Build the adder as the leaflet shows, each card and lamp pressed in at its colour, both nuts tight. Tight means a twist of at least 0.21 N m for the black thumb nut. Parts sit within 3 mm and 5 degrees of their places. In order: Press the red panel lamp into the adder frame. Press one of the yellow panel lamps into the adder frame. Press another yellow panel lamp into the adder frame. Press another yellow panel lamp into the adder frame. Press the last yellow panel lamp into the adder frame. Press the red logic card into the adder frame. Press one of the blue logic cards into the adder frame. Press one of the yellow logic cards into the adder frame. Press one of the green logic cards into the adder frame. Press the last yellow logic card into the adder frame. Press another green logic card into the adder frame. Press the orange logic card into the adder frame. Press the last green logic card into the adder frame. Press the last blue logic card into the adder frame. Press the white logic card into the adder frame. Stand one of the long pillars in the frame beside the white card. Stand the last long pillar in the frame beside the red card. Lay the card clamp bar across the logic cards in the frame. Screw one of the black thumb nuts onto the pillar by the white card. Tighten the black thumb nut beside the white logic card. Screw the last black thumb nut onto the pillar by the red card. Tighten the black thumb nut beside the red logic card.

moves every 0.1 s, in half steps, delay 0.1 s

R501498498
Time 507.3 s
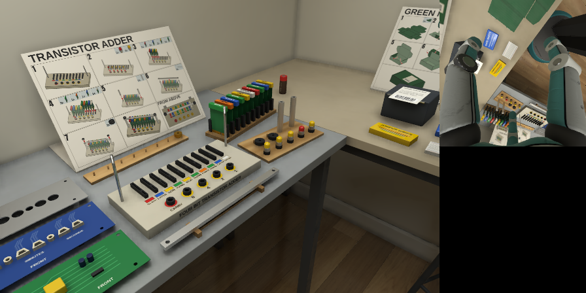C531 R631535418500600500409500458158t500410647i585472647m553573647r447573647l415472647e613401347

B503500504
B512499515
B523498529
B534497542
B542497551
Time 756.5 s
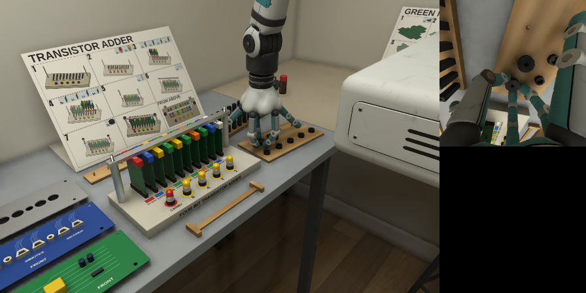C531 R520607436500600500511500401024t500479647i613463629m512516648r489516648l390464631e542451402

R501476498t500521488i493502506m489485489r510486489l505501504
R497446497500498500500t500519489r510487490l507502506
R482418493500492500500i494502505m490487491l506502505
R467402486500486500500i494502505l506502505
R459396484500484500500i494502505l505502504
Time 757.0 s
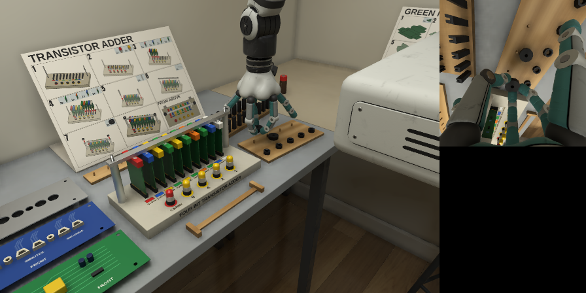C531 R516591435500600500517500401021t500481646i604466637m511515646r489514646l397466637e545440393

R454398483500482500500i494502504
R447404480498480499500
R441416478498478499500
R442450479500478500500i497501502
R451486484499480502500i495502503
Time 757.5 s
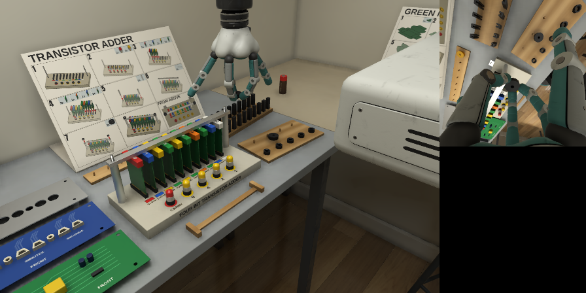C531 R501569430500600501535501406021t500481646i598468641m511515646r489514646l400467640e546430380

R472518490499488502500
R490530497
R501522498500498500500
hold
hold
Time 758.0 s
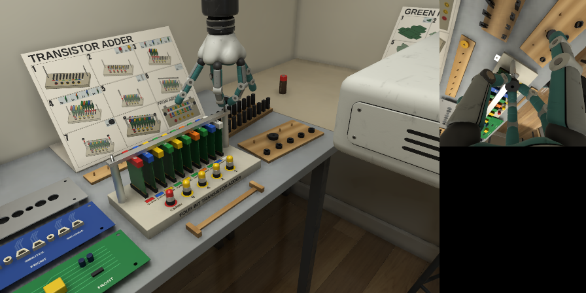C531 R497574429500600500540500409021t500481646i593470644m511515646r489514646l400467640e542433381

Ri498501501r511488491
hold
hold
R503502500
R504504498
R504508498
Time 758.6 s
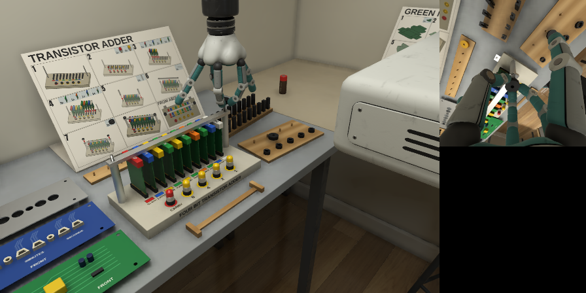C531 R497575429500600500540500408021t500481646i592470644m511515646r489514646l400467640e542433382

R503510500
R503510500
R503510500
R503510500
R503508500
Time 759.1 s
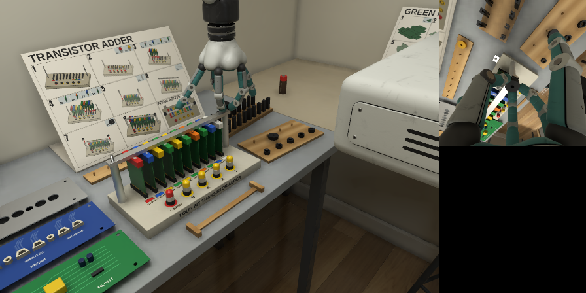C531 R498578429500600500540500408021t500481646i592470644m511515646r489514646l400467640e541435383

R501504498
R503498500
hold
hold
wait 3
R501500498500506500500t500521487i499500500m489485489r513487490
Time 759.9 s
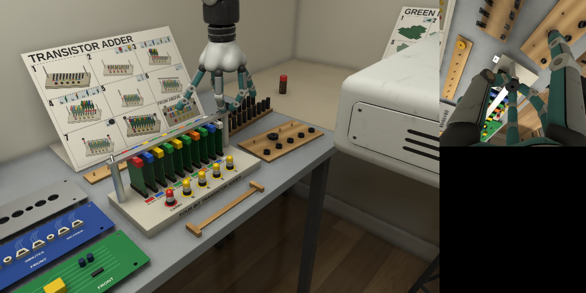C531 R498578429500600500540500408021t500482646i592470644m511515646r489514646l400467640e541435383

R500500500499518502500t500522486m488483488r514486489
R500500500499552502500t500523486i499500500r513485489
R501500498500586500500i498500501m486484488
R501500498500602500500m485484487
R501500498500604500500
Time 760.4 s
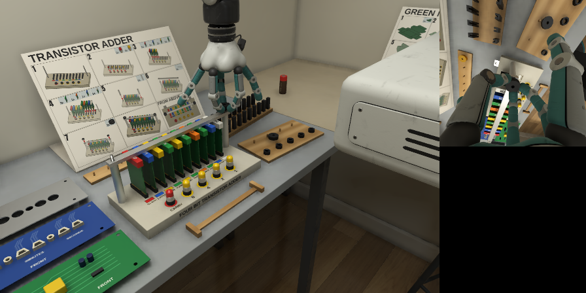C531 R497578429500600500496500400020t500482646i590471645m512514646r490515646l400468640e541435383

R501500498500604500500
R501500498500606500500
R501500498500606500500
R501500498500606500500
R501500498500606500500
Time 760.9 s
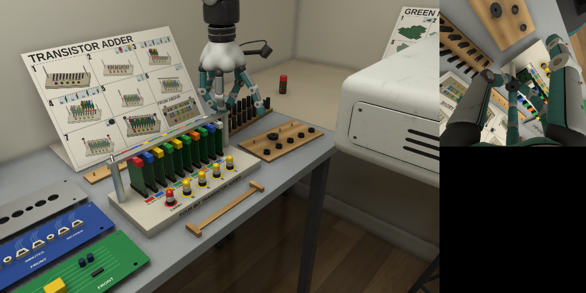C531 R497578429500600500421500439020t500482646i589471645m511515646r490515646l400468640e541435383

R501500498500606500500
R501500498500604500500
R501500498500604500500
R501500498500606500500
R501500498500606500500
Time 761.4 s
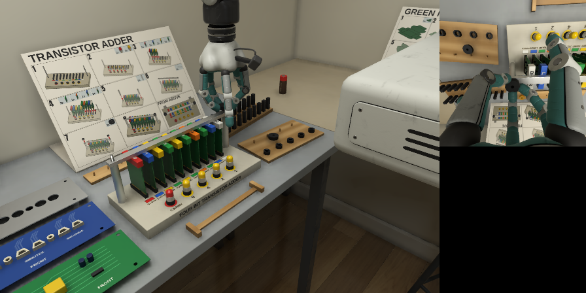C531 R497578429500600500408500539020t500482646i589471646m511515646r489515646l400468640e541435383

R501500498500606500500
R501500498500606500500
R501500498500606500500
R503500500499604502500t500522486m487483488r514484488
R503500500499604502500
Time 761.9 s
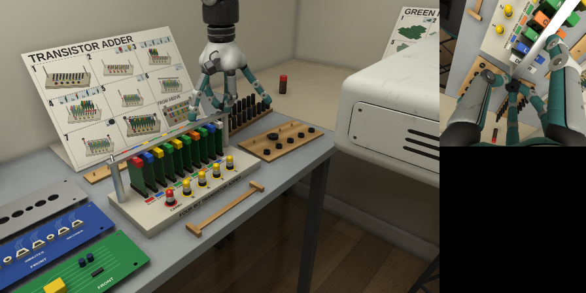C531 R497578429500600500481500598020t500482646i589471646m510515646r489515646l400467640e541435383

R501500498500606500500
R501500498500606500500
R501500498500606500500
R501500498500606500500
R501500498500606500500
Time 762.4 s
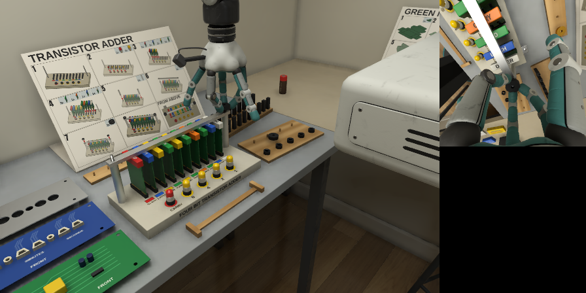C531 R497578429500600500570500572020t500482646i589471646m511515646r489515646l400468640e541435383

R501500498500606500500
R501500498500606500500
R501500498500604500500
R501500498502604501500
R501500498502606501500
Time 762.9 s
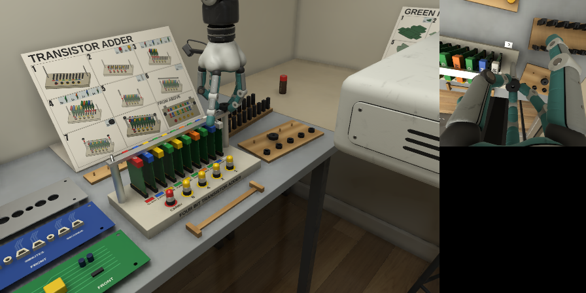C531 R497578429501600500600499493020t500482646i589471646m511515646r490515646l400467640e540435383

R501500498500580500500m485483487
R501500498500538500500
hold
hold
R503498500500500500500
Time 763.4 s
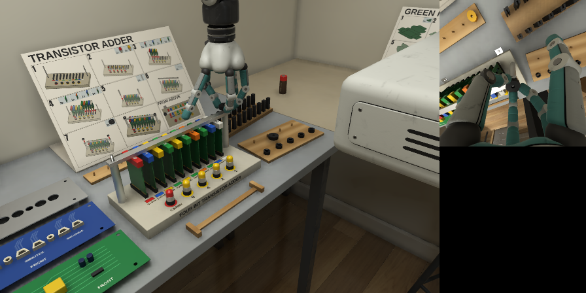C531 R497578429500600500581500441020t500482646i589471646m512515646r490515646l400468640e540435383

hold
hold
hold
hold
R501498498500496500500t500512493m491490493r507490494
R501498498499494502500t500501500m499499500r501499500
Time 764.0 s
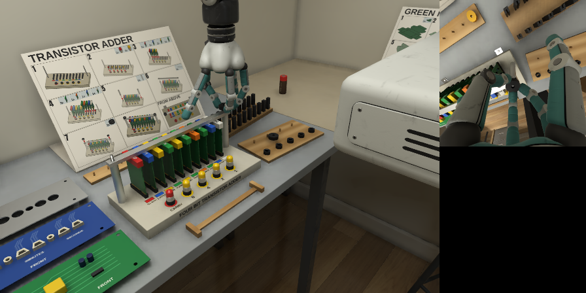C531 R498578429501600500581499441020t500482646i589471646m511515646r490515646l400468640e540435383

R501500498500490503500t500499500m501500500r500501500
R501500498502482501500m501500500r500501500
R501500498500448500500t500500499m501500499r500501499
R502500501500412500500t500499499m500501499
R502498501500396500500t500496499m502503499r498504499
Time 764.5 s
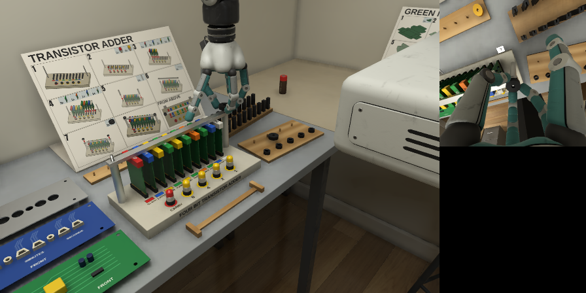C531 R497578429500600500594500467025t500480646i589471646m513517647r488516647l400468640e540435383

R503498500500392500500
R503498500499392502500t500497500m503503500r499504500
R503498500499392502500i504499498m501501500r499502500l498499498
R503498500500392500500t500500501i513496492r499501501l494498495
R503498500500392500500t500499501i517495490l495498496
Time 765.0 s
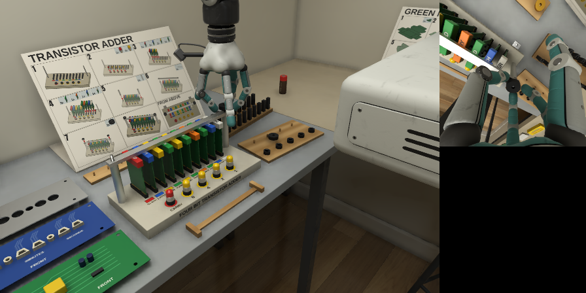C531 R497578429500600500580500560033t500476645i590470645m515520646r486520646l400468640e541435383

R503498500500392500500i516495489l488496490
R503498500500392500500i512496491
R503498500500392500500
R503498500500392500500i507498493l493498494
R503498500499392502500l494498494
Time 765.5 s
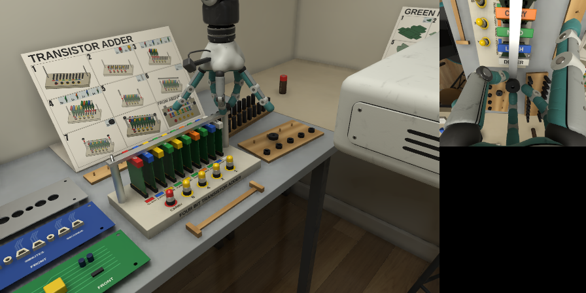C531 R497578429500600500493500600034t500475646i608465634m515520646r486521647l392465633e541435383

R503498500499392502500i504499496l496499496
R502498501500392500500i502499498
R502498501500392500500l497499497
R501500498500392500500
R503500500500392500500i504499496
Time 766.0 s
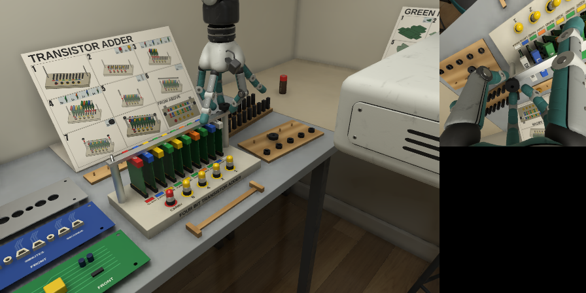C531 R497578429500600500412500548034t500475646i608464633m515520646r486521647l390464632e541435383

R503498500500392500500
R503498500500392500500
R503498500500392500500
R503498500500392500500
R503498500500392500500
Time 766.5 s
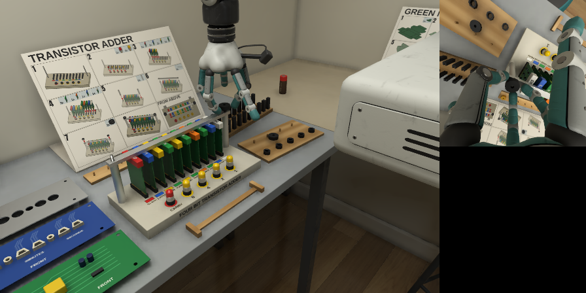C531 R497578429500600500412500453034t500475646i609465633m515520646r486521647l389464631e540435383

R501498498500392503500
R501498498499392502500
R503498500500392500500
R503498500500392500500
R503498500500392500500
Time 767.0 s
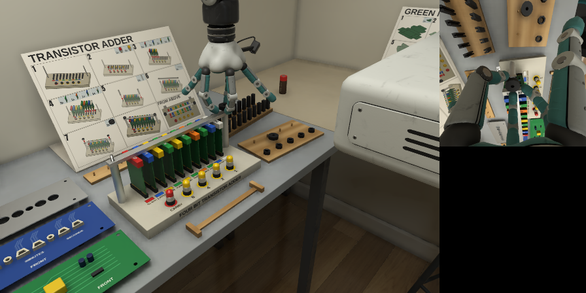C531 R497578429500600500482500402034t500475646i609465633m515520646r486521647l389464631e540435383

R502498501500392500500
R502498501500420503500
R503498500500462503500
R504498498500492500500
hold
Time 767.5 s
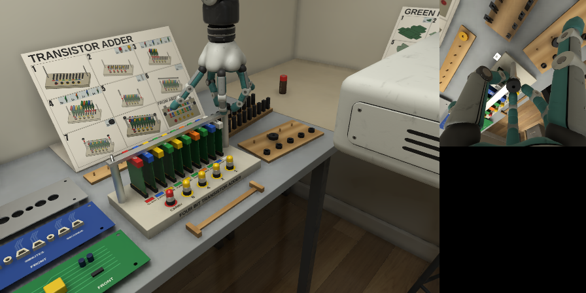C531 R497578429500600500555500417034t500475646i609465633m515520646r486521647l389464631e541435383

hold
Rm500501500r500499500l499500499
R502500501500502500500t500503500m498498500r502496500
R503500503500504500500t500504500m498497500r503495500
R504498501500508500500t500504500l498499498
R503498500502518501500t500504500m498497500r503495499
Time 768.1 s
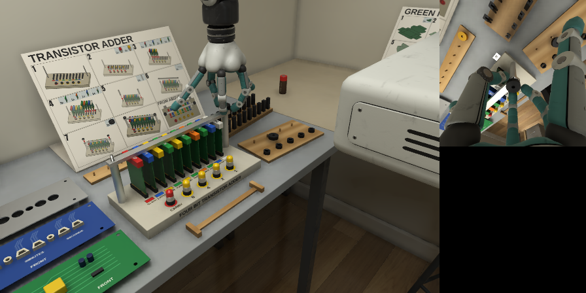C531 R497578429500600500553500415028t500478646i609465633m513519646r487518647l390464632e540435383

R503498500502552501500t500504500m498497500r500499499
R503498500499588502500t500505500m498497500
R503498500499606502500t500499500m499499500
R503500500500608500500t500508496i503499497m495495497r505493497l500500499
R503500500500608500500t500517489i501500500m490488491r510486492l502501502
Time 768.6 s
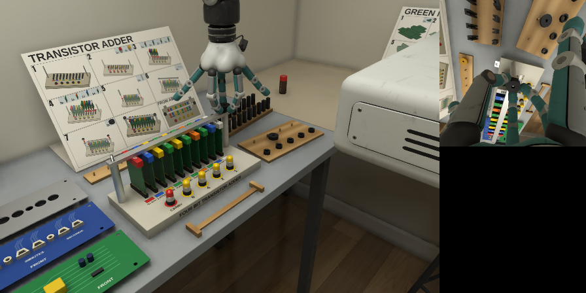C531 R497578429499600500490500401025t500480647i609465633m513516647r488517646l389464631e541435383

R501498498500608500500t500524484i497501502m486483487r514481487l505502505
R503498500500608500500t500523485i495502504r513483488l506502505
R503498500500608500500i494502505m486485488l507502505
R501496498500608500500i494502505l506502504
R501496498500608500500i494502504l506502504
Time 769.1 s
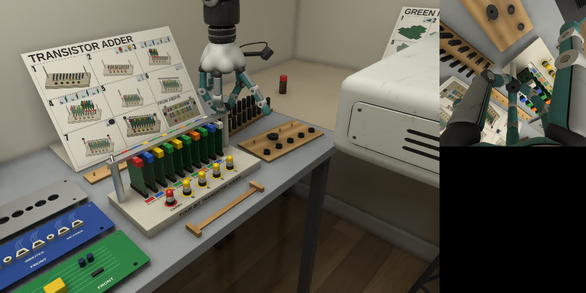C531 R498578429500600500411500454020t500483646i604466637m512515646r489514646l397466637e541435383

R501496498499608502500t500522486i497501502l506502504
R501496498499608502500l507502504
R500496500500608500500i496501502
R500496500500608500500l504502502
R500496500500608500500l504502502
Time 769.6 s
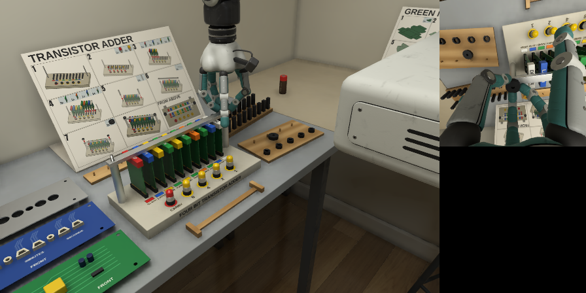C531 R498578429500600500409500540020t500483646i599468640m512515646r489514646l405469642e541435383

R500496500500608500500i496501502r514484488l505502502
R500496500499608502500i496501502
R502496501499610502500
R502496501500610500500i496501502
R502496501500608500500
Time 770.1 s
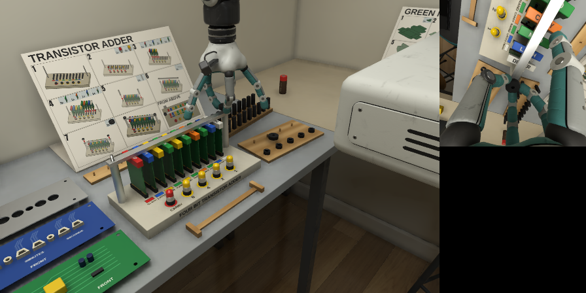C531 R498578429500600500495500600020t500483646i592470644m512515646r489514646l411471645e540435383

R500496500502608501500
R502496501502608501500
R502496501500608500500
R502496501500608500500
R502496501500608500500
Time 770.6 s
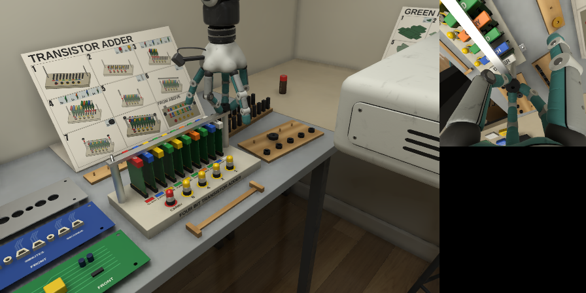C531 R497578429500600500580500559020t500483646i590470645m512515646r489514646l411471645e540435383

R503496500502608501500i499501500m486486489r515483487
R503496500502608501500
R503496500500608500500
R503496500499608502500
R503496500500582500500
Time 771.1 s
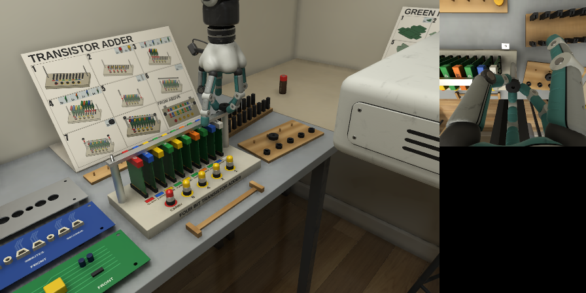C531 R497578429500600500597500475020t500483646i589471645m512515646r489515646l411471645e540435383

R503496500500538500500
hold
hold
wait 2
R503494500
hold
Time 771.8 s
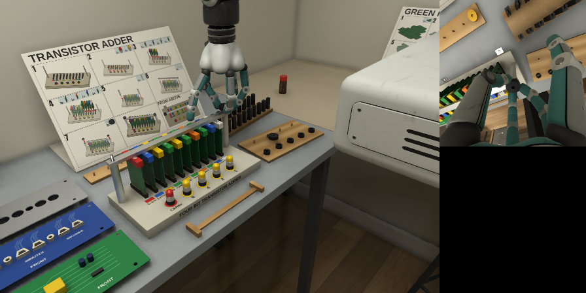C531 R497578429500600500581500442020t500483646i589471645m512515646r489515646l411471645e540435383

hold
Rt500515491m489490492r511488491
R504494501500496500500t500505498m497497498r503496498
R504496501500492500500t500499500m500501500r500501500
R503496500502482501500m501501500r500501500
R503496500502448501500t500500499
R503498500500412500500t500500499r500501499
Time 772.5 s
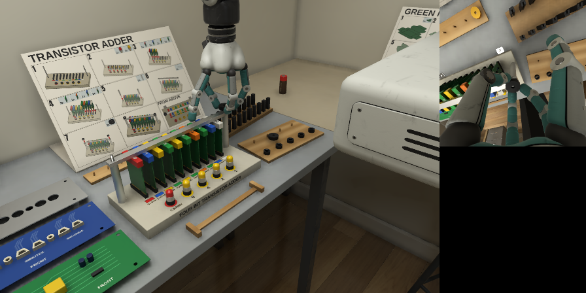C531 R497578429500600500587500451025t500481646i589471645m513517646r487516647l411471645e541435383

R503498500500396500500t500497499i502499499m502502500r499503499l498499499
R503498500500394500500t500496500m502503500r499504499
R503498500500392500500t500496500
R503498500500392500500t500498500i506498497l494498497
R503498500500392500500t500499500i512496493l487496492
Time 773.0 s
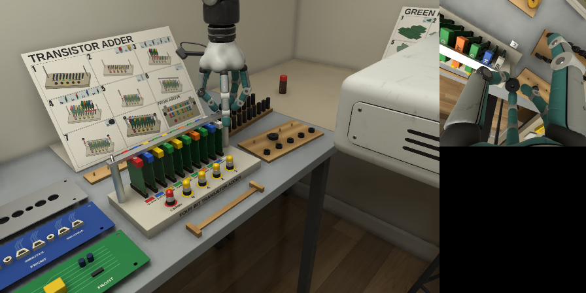C531 R498578429500600500586500552032t500476646i591470644m515519646r486520646l409470644e541435383

R503498500500392500500i513496492r500500501l484495490
R503500500500392500500t500499501i513496491l485495490
R503500500500394500500i510497492l489496492
R503498500500394500500i508497494
R503498500500392500500i506498496l497499497
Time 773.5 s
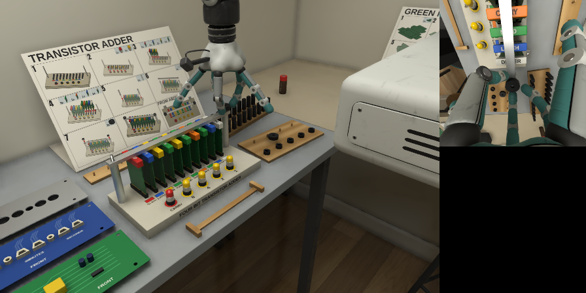C531 R498578429500600500504500600033t500475647i609465632m515519646r486520647l389464631e541435383

R503498500500392500500i504499497
R503498500500392500500l499500499
R503498500500392500500l497499497
R503498500500392500500
R503498500500394500500
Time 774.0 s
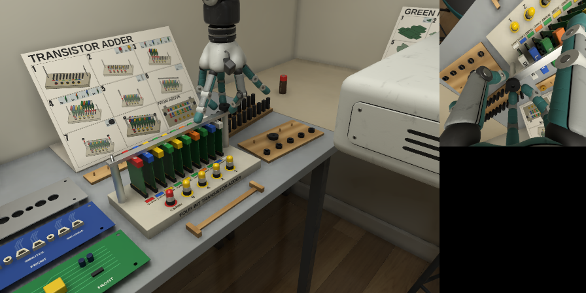C531 R498578429500600500418500558033t500475647i612464630m515520646r486520647l389464631e541435383

R501498498500394500500
R501498498500392500500
R503498500500392500500
R503498500500392500500
R503498500500392500500
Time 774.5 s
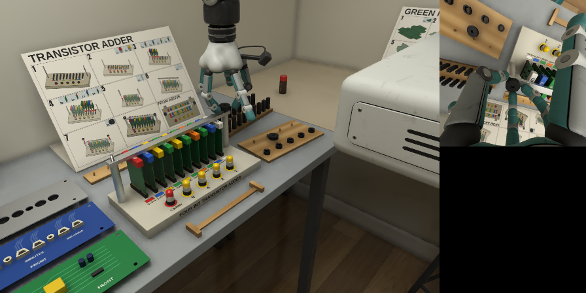C531 R498578429500600500407500464033t500475647i612464630m515520646r486520647l388464630e541435383

R503498500500392500500
R503498500500394500500
R503498500500394500500
R502498501500392500500
R502498501502392501500
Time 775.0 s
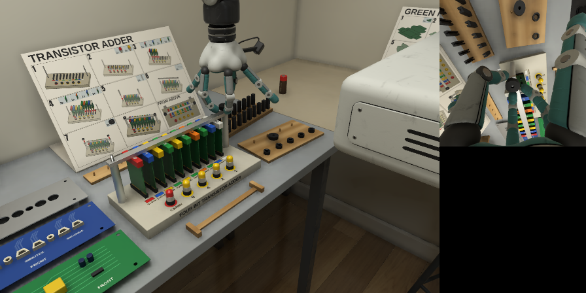C531 R498578429500600500479500402033t500475647i612464630m515520646r486520647l388464630e541435383

R503498500502392501500
R503498500500394500500
R501498498500420500500
R501500498499462502500
hold
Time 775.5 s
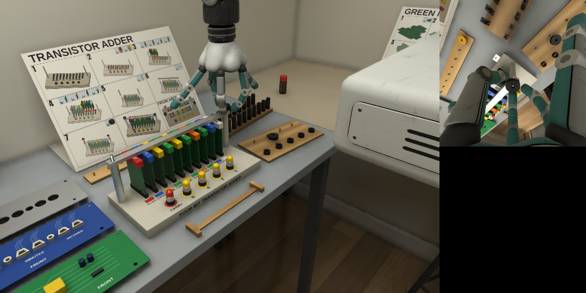C531 R497578429500600500552500415033t500475647i612464630m515520646r486520647l388464630e541435383

R504498501
Rm500501501l499500499
R503498500501502498500t500504500m498498501r502497500
R503498500501504498500t500505500m497497500r503496500
R503498500500508500500t500505500m497496500r503495500
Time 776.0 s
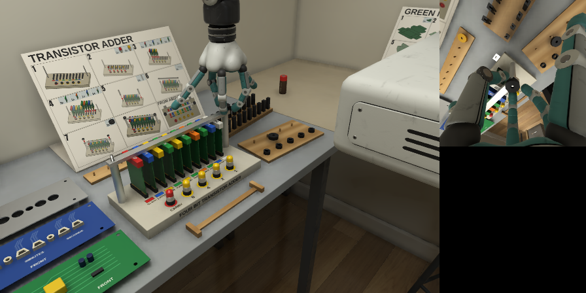C531 R498578429500600500551500414029t500478647i612464630m514519647r487518647l389464631e541435383

R503498500500512500500t500505500m496495500r503495500
R503498500500536500500t500505500m497496500r500499499
R503498500500574500500t500500499m497495500r500500499
R503500500500600500500t500506497m497496497r504494497
R503500500500608500500t500515491i498500501m491490492r509487492l501500500
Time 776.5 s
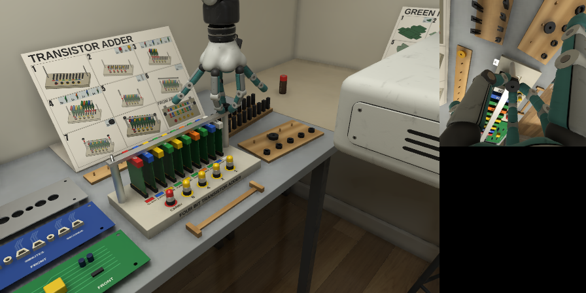C531 R498578429500600500505500400023t500480647i612464630m512514648r488517647l389464631e541435383

R500498500502608501500t500523486i495501504m486485487r513481488l504501503
R502498501502608501500t500524484i493502506m485483486r514481486l506502505
R502498501500608500500t500523485i494502505r514481487l505502504
R502498501500608500500i496501503l503501502
R502496501500608500500i497501502r513481487l502500501
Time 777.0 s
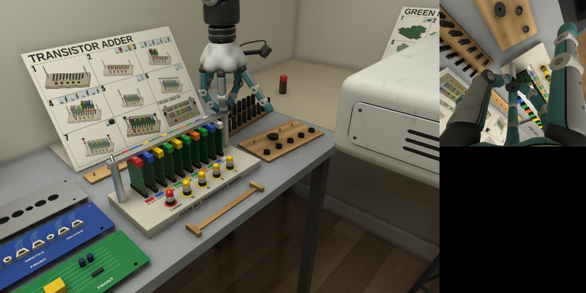C531 R498578429500600500419500441020t500483646i603467638m512514646r490515646l400468640e541435383

R503496500500608500500m484484486
R502496501500608500500i498501501l498499499
R502496501502608501500i497501502m483485486
R502496501502608501500i496501503
R502496501500608500500i495501503l499500499
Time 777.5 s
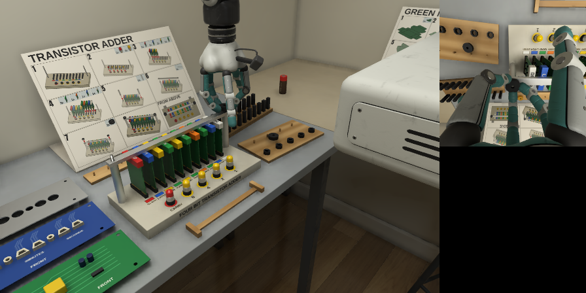C531 R498578429500600500407500536020t500483646i599468641m512514646r489515646l401467640e541435383

R503496503500608500500i498501501
R503496503500608500500i501500499l501501501
R504496501500608500500i500501500r513482487l503501502
R504496501500608500500i498501501
R504496501500608500500m483485486l501500500
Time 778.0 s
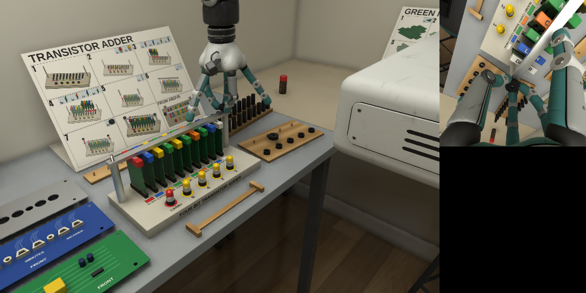C531 R497578429500600500479500598020t500483646i596469642m511514646r489515646l403468642e541435383

R504496501500608500500
R504496501500608500500i497500501l501500500
R504496501502608501500l503501502
R504496501502608501500i497501501r514482487l505502503
R506496499500608500500i497501501
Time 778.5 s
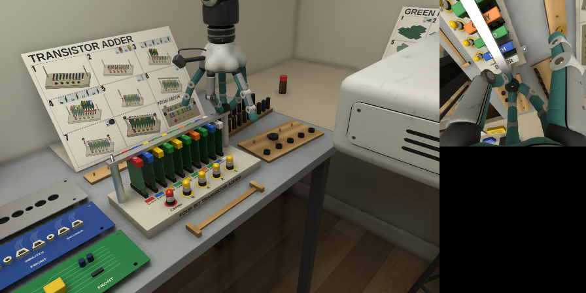C531 R497578429500600501570500571020t500482646i592470644m511514646r488515647l405469643e541435383

R506496499500608500500
R504496498500608500500
R504496498500608500500
R504496498500608500500
R504496498500608500500
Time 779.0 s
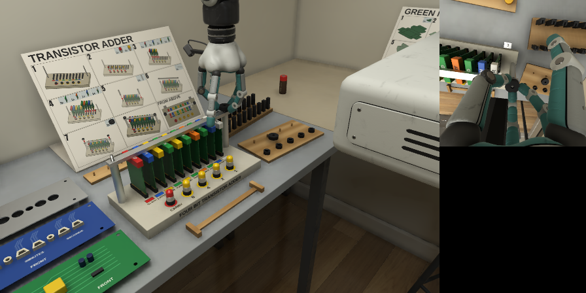C531 R498578429500600500598500480020t500483646i589471645m511514646r489515647l408470644e541435383

R504496498500594500500
R504496498500554500500
R503496500500518500500
Rt500522486m483485486r515483487l501500500
hold
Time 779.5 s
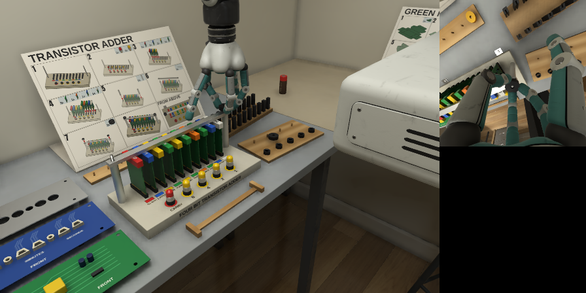C531 R498578429500600500580500440020t500483646i589471645m511514646r488515647l408470644e541435383

Rt500515492m489490492r510488492
R501496498502498501500t500504498m497497498r502497498l499500500
R501496498502494501500t500499500m501500500r499500500
R501496498500490500500
R503498500500476500500m500500499r500501500
R503498500500440500500t500500499m500501499
